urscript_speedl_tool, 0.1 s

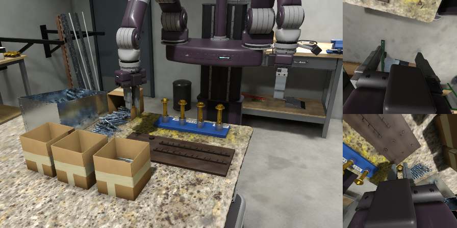R -141 353 914, -1 100 -2, -79 -2 -61, 18. L 346 294 874, 0 100 0, 37 0 93, 94. Base. Camera 509, -1 39 92, 100 2 0

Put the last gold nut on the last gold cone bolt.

speedl(in_tool([-0.014, -0.242, -0.003, 0.00, 0.03, -2.03]), a=5) # right
rq_move(227) # right
speedl(in_tool([0.000, 0.000, 0.000, 0.00, 0.00, 0.00]), a=5) # left
rq_move(1) # left
set_base([0.000, 0.000, 0.00])
